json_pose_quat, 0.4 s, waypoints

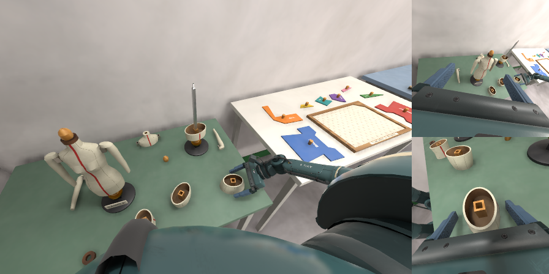R 400 -278 751, 24 76 -61, 95 -31 0, 108. L 333 410 1234, 77 -45 -44, -47 -88 8, 110. Base. Head -21 45. Camera 105 -29 1401, 66 -25 -71, -36 -93 0
{"right": {"position": [0.400, -0.278, 0.751], "rotation": [0.261, -0.726, -0.527, -0.357], "gripper": 0.108}, "left": {"position": [0.333, 0.410, 1.234], "rotation": [0.163, 0.829, -0.184, 0.503], "gripper": 0.110}, "base": [0.000, 0.000, 0.000], "head": [-0.366, 0.784]}

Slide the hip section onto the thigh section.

{"right": {"position": [0.403, -0.269, 0.737], "rotation": [0.260, -0.727, -0.527, -0.356]}}
